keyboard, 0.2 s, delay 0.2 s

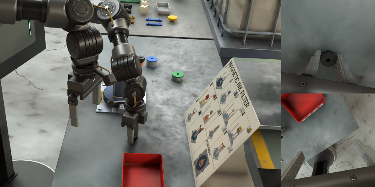R -118 664 962, 0 100 0, -39 0 -92, 110. L 21 930 1197, 0 100 0, 40 0 92, 33. Base. Camera 947, 3 53 85, 100 -5 0

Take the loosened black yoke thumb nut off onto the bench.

L> r3 z11
